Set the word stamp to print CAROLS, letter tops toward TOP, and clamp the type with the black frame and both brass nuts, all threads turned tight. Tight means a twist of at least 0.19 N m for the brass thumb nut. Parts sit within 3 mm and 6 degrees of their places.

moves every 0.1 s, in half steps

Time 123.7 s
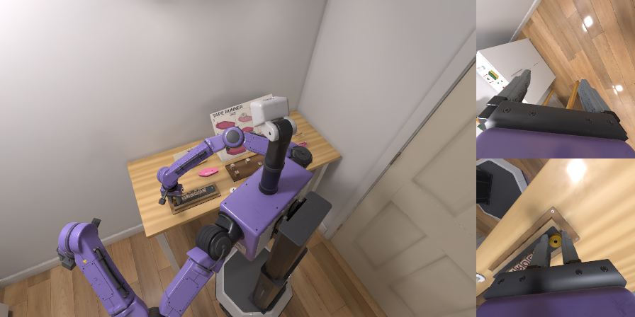C549 R431776412500600499402500517025e503688441 L374716317459591496586536463094e445715272

R501502502502558499500
hold
hold
hold
hold
R501502502500498500510
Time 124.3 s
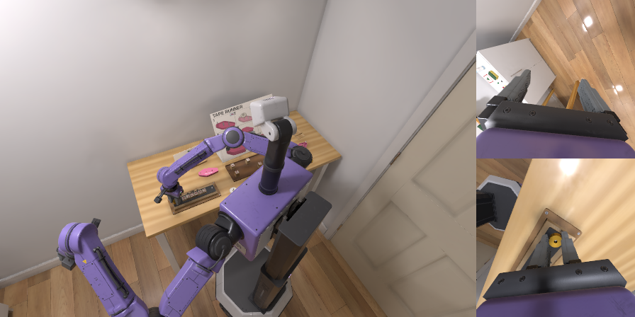C549 R431776412500600500406500534025e502687440 L374716317460591496586536463094e445715272

R501502502500498500507
hold
R500500500
R500500500500476500500
R500500500500434500500e502516512
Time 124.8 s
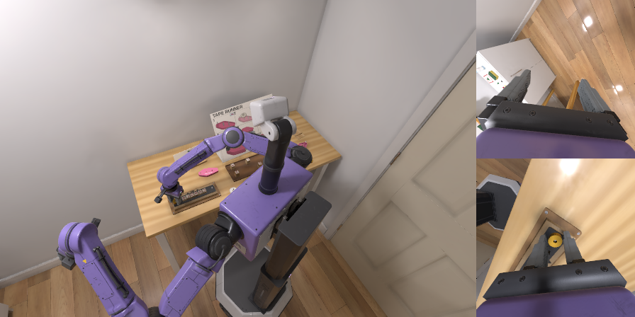C549 R431776412500600500405500532032e503687440 L374716317460591496586536463094e445715272

R500500500500394500500
R500500500500370500500e505532523
R500500500500360500500
R502500499500358500500
R500500500500358500500e505530517
